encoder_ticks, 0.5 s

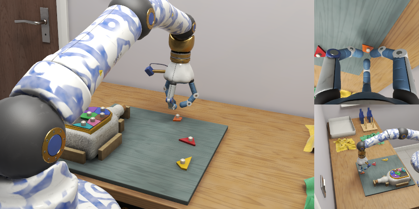R joints -22 62 -1 45 2 72 3, 652 240 57, 1 2 -100, 95 32 2, 18, tips 0 -17 133, 15 9 132, -14 9 132. Torso joints 477. Base. Camera -115 -420 456, 67 65 -36, 71 -70 5
1795,2748,2035,2560,2069,2872,2078,18,0,-17,133,15,9,132,-14,9,132,477,0,0,2048

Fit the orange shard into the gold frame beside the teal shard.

1800,2774,2038,2536,2067,2863,2063,18,0,-17,132,15,9,132,-14,9,133,477,0,0,2048
